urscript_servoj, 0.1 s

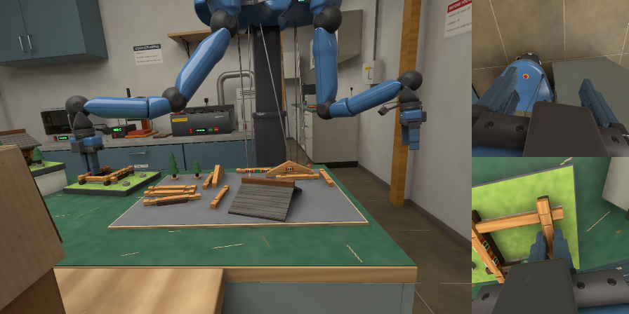R joints 70 35 62 0 -97 -46, 275 -737 53, 0 0 -100, -39 -92 0, 13. L joints 35 -5 118 0 -108 27, 352 406 57, 7 5 -100, 88 -47 4, 94. Torso joints 789. Base. Camera 1175 -316 271, -97 9 -23, 11 99 -7
servoj([1.2132, 0.6079, 1.0775, 0.0011, -1.6846, -0.8095]) # right
rq_move(220) # right
servoj([0.6098, -0.0865, 2.0597, 0.0000, -1.8878, 0.4737]) # left
rq_move(0) # left
set_torso([0.789])
set_base([0.000, 0.000, 0.0000])

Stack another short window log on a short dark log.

servoj([1.2132, 0.6089, 1.0753, 0.0017, -1.6844, -0.8091]) # right
rq_move(185) # right
set_base([0.000, 0.000, -0.0001])
